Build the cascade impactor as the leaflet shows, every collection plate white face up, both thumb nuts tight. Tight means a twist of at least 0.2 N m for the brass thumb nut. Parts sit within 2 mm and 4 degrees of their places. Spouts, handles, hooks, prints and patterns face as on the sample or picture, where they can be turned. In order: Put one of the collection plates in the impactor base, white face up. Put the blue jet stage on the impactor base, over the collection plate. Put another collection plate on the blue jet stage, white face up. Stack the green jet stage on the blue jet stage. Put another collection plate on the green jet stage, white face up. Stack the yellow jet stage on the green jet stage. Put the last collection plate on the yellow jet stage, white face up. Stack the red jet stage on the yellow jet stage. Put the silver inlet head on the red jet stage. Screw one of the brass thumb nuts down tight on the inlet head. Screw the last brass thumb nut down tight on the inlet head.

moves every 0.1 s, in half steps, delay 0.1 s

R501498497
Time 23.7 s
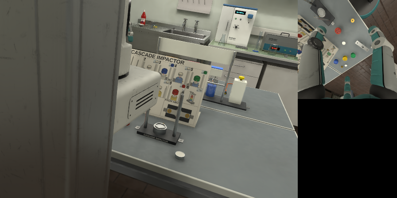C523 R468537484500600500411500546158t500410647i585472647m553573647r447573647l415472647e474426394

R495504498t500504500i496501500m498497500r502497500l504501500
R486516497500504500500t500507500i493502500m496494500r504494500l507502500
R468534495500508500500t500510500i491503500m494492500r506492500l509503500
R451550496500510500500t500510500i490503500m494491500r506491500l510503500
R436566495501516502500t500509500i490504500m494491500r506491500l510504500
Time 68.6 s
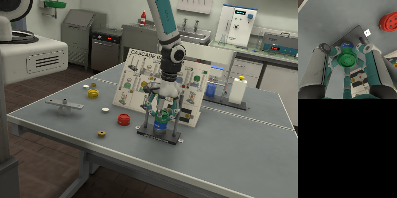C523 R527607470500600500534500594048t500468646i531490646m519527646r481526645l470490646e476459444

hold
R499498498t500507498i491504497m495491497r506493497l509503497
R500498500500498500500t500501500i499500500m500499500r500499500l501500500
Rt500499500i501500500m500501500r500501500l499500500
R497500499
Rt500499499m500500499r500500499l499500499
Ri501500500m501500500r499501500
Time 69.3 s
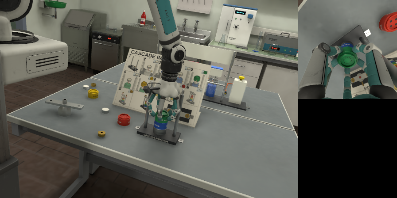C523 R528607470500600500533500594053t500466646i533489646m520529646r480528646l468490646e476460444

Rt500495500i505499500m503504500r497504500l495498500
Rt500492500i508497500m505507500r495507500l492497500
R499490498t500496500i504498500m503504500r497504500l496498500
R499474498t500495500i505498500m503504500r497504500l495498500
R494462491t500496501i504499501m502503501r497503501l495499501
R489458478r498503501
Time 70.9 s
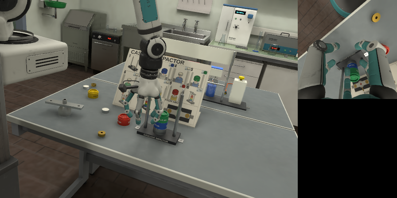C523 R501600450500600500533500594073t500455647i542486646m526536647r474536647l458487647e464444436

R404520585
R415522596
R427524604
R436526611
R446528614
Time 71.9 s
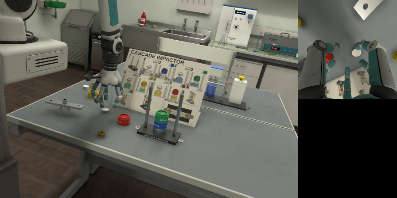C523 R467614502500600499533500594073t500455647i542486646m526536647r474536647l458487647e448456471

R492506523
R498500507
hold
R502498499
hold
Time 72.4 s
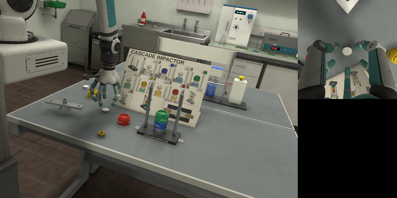C523 R466615507500600500533500594073t500455647i542486646m526536647r474536647l458487647e447458473

hold
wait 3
R503498497
hold
hold
hold
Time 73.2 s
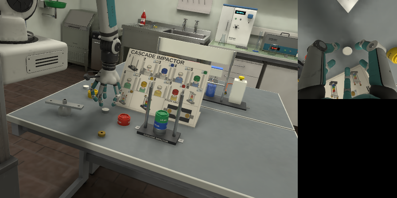C523 R466615507500600500533500594073t500455647i542486646m526536647r474536647l458487647e447458473

R501516497t500504500i497501500m498497500r502497500l504501500
R501532497t500507500i494502500m496494500r504494500l507502500
R500542496t500510500i491503500m494492500r506492500l510503500
R501540497t500511500i489504500m493491500r507491500l511503500
R501530497t500512500i489504500m493490500r507490500l512503500
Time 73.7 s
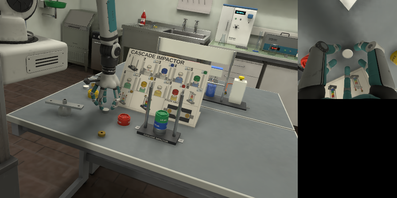C523 R466622506500600500533500594058t500463647i536488646m522531647r478530647l465489647e449464476

R501518497t500512500i489504500m493490500r507490500l512504500
R501508497t500505500i490503500m495494500r503495500l506502500
Rt500505500i495502500m497495500r503496500l505502500
Rt500501499i499500499m499498499r501499499l502501499
Rt500505498i496501497m496495497r504495497l507502497
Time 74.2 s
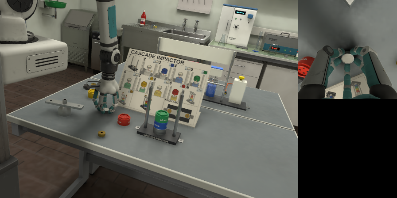C523 R466626506500600500533500594034t500475647i523492647m515520647r485520647l476492647e450467477

Rt500508496i491503495m493491494r507490494l511504494
Rt500511495i486505494m491488493r509487493l515505493
Ri487504494
Rr508489494
hold
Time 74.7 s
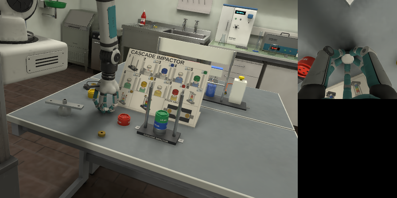C523 R466626506500600500533500594029t500477646i522493645m514519646r487518646l479493646e450467477

hold
R501484497l513504493
R500466496
R504448488
R509440473
R523442448500502500500
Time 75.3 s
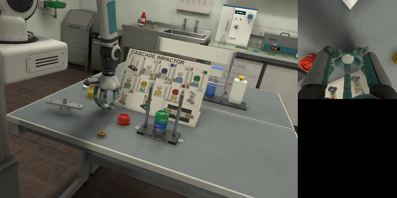C523 R467618505500600500533500594029t500477646i522493645m514519646r487518646l479493646e448458472

R534450422
R544458403
R549464395
R554468393
R557470394
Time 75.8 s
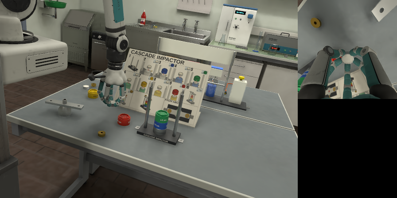C523 R477606482500600501534499594029t500477646i522493645m514519646r487518646l479493646e455447454

R563470398
R571472401
R578472409
R586472417
R592472427
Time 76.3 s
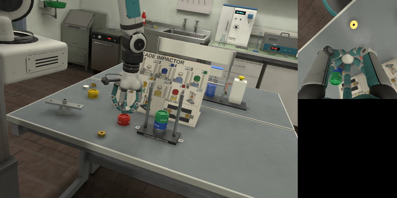C523 R496598457500600501534499594029t500477646i522493645m514519646r487518646l479493646e462442436

R593476442
R582480463
R568484488
R553488520
R539494545
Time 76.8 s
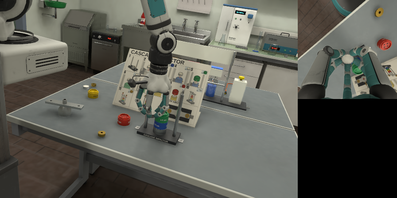C523 R518593447500600500534500594029t500477646i522493645m514519646r487518646l479493646e467444430

R529498562
R525498568
R521498565
R520498557
R515498544
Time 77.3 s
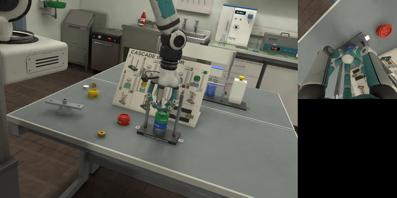C523 R525593463500600500534500594029t500477646i522493645m514519646r487518646l479493646e470449438

R509496529
R503498514502502499500
hold
hold
hold
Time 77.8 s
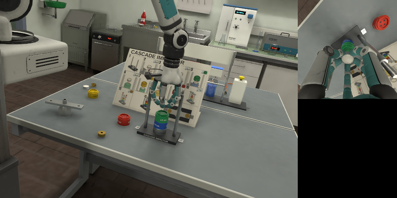C523 R527593469500600500535500594029t500477646i522493645m514519646r487518646l479493646e470451440

hold
hold
R497496499
hold
R497498499
Ri487504493m493489494r507489494l513503493
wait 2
R500506500
R501516502
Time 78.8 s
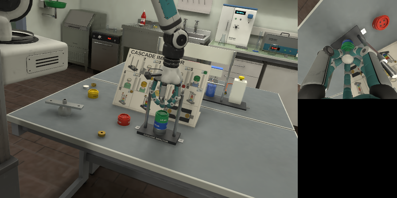C523 R527593469500600500535500594029t500477646i522493645m514519646r487518646l479493646e471451440

R499522503
R498522501
R497520499
R499516498500498500500
R499512498
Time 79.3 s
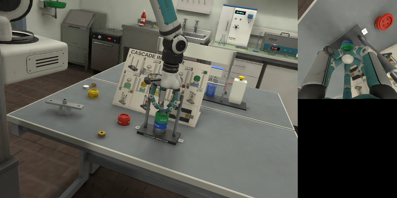C523 R527599469500600500534500594029t500477646i522493645m514519646r487518646l479493646e473455442

R499508498500500500500
R497504499
hold
hold
hold
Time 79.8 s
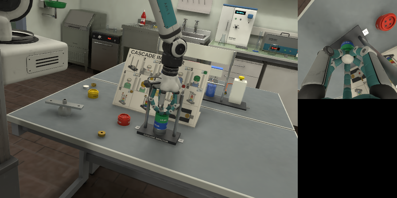C523 R527601469500600500534500594029t500477646i522493645m514519646r487518646l479493646e474456442

R500498500500502500500t500508496i490503495m495492496r506492496l510503495
Rt500503499i496501499m498497499r502497499l503501499
Rt500499500i501500500m500501500r499500500l499500500
hold
Rt500499500m501501500r500501500
Ri501500500r500501500l500500499
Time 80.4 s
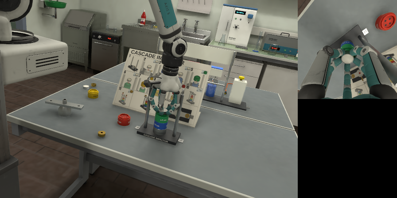C523 R528601470500600500535500594033t500476646i523493646m514520646r485519646l477493646e474456442

Rt500497500i503499500m502502500r499503500l498499500
Rt500493500i507498500m503505500r496506500l493497500
R497490499t500497500i503499500m501502500r498502500l496499500
R497476497t500495500i505498500m503504500r497504500l494498500
R494468485t500494500i507498501m504506500r496505500l493498500
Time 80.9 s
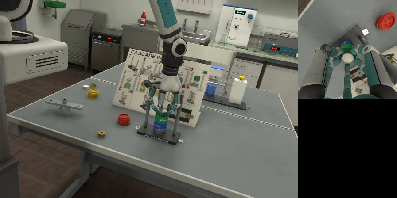C523 R527600470500600500535500594042t500471646i528491646m517523646r483524646l472491646e473454442

R487472467t500490500i510496500m506509500r494508500l490497500
R477482442t500489500i512496500m507510500r493510500l489497500
R470490419t500488500i512496500m508510500r493510500l488496500
R463494411t500488500i512496500m508510500r492510500l488496500
R460498421t500488500i512496500m508510500r493510500l488496500
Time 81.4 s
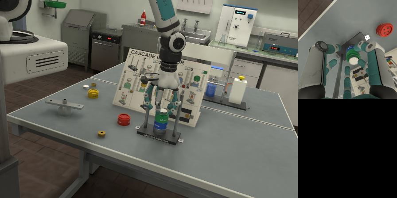C523 R522595456500600500535500594070t500456646i542486646m525535646r475535646l459487646e469447433

R449502447m505507500r494508500
R429506478i504499500
R408508512
R392510538
R388512559
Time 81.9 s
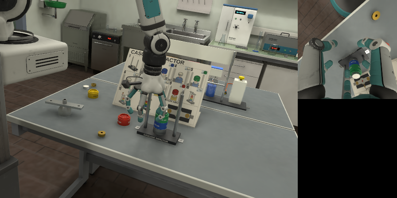C523 R504596449500600500535500594091t500447646i551484646m531543646r468544646l449484646e462441433

R393514572
R404514585
R413516595501498502500
R423516604
R431514609
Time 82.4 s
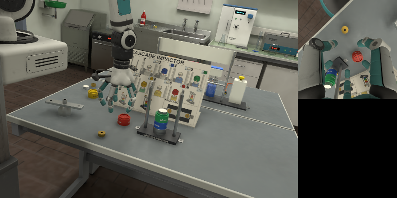C523 R478600471500600499534500594091t500446646i551484646m532543646r468544646l449483646e452442450

R437514613
R440516616
R444516619503498501500
R448516619
R451518620
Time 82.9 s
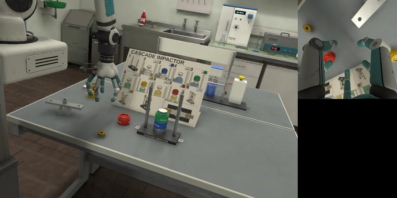C523 R462605502500600500533500594091t500446646i551484646m532543646r468544646l449483646e441450468

R451520620
R452520618
R454520613
R460518602
R466514584500498500500
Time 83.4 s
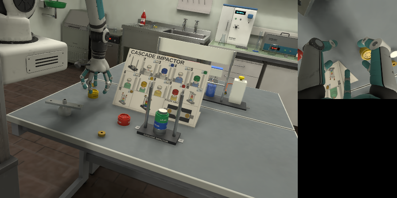C523 R449610533500600500533500594091t500446646i551484646m532543646r468544646l449483646e432463482

R476510563
R484506541
R492502523503500501500
hold
hold
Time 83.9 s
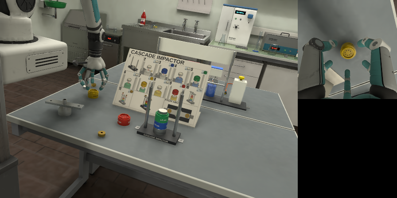C523 R443613547500600499533501595091t500446646i551484646m532543646r468544646l449483646e430469487

hold
R501498497
hold
R503498497
hold
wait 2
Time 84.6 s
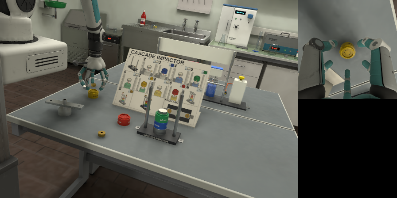C523 R444613547500600500532500595091t500446646i551484646m532543646r468544646l449483646e430469487

R501514497t500503500i497501500m498498500r502497500l503501500
R502532499t500507500i494502500m496495500r504494500l506502500
R502542499t500510500i491503500m494492500r506492500l509503500
R501540497t500511500i489503500m493491500r507491500l511504500
R500530496t500511500i489503500m493491500r507491500l511503500
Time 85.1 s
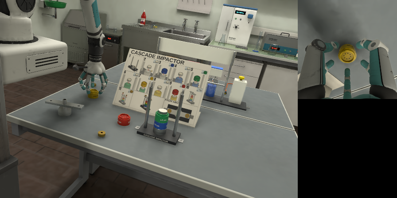C523 R444621547500600500532500595074t500456646i543486646m527537646r473537646l457486646e431475490

R501516497t500512500i489503500m493491500r507490500l511503500
R501506497t500501500i496501500m498497500r502496500l504501500
Rt500509497i488504496m493490496r508489496l512504496
Rt500501500i500500501m500499500r501499500l500500501
Rt500504501i498501501m498497501r502498501l502501501
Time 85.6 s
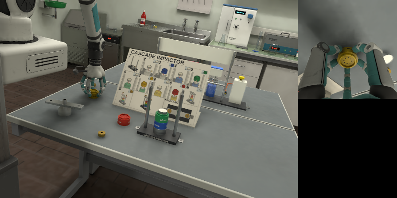C523 R444624547500600500532500595051t500466646i532489645m520527645r480527645l468489645e431477490

Rt500506498i491503497m494492497r506492497l509503497
Rt500519491i474509487m483477487r517477486l526509487
Rt500525486i466511479m478470478r522470477l534511479
Rt500521489i472509484m482475483r518474482l528509484
Rt500519491i474508486m483477485r517476485l526508486
Rt500518491i475508487m484478486r516478486l525508487
R501496497
R501482497
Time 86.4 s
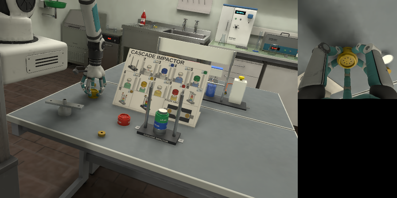C523 R444624547500600500532500595048t500468645i531490645m519526645r481526645l470490645e431477490

R502466495
R505450485t500519491i474509487m483477485r517476485l526508487
R512440470
R524442441
R537454414
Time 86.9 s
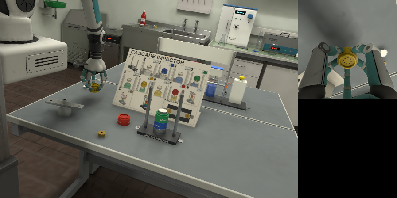C523 R447611540500600500533500595048t500468645i531490645m518526645r481525645l470490645e432465484

R545464396
R549470388
R549476384
R551478383500502500500
R552478385
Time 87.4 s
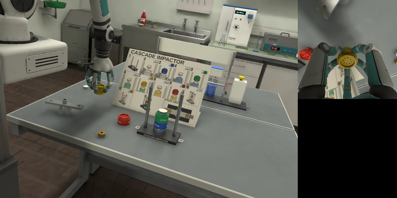C523 R459604511500600501533499594048t500468645i531490645m518526645r481525645l470490645e440450469

R553478384
R554480386
R557480389
R562480390
R564480391i475508488r517477485l525509488
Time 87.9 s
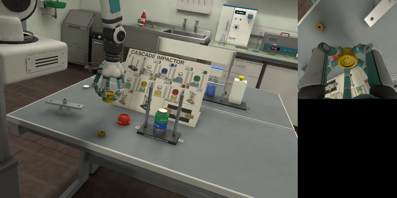C523 R474599481499600501533499594048t500468645i531490645m518526645r481525645l470490645e449442452

R570480395
R577480401
R584480407
R591480415497502499500
R599480424
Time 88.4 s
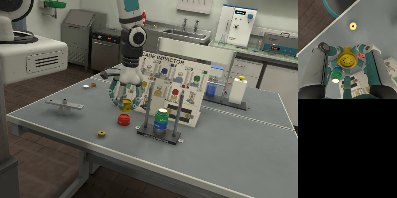C523 R495594456499600501534499594048t500468645i531490645m519526645r481525645l470490645e458439435

R602482438
R596484460
R583486482
R563492514
R547494542
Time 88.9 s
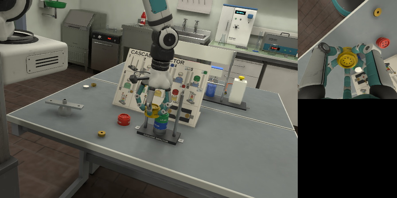C523 R518590448499600500534500594048t500468645i531490645m519526645r481525645l470490645e466442429

R532496560
R526498567
R522498567
R520498561
R516498545i476508488l524508488
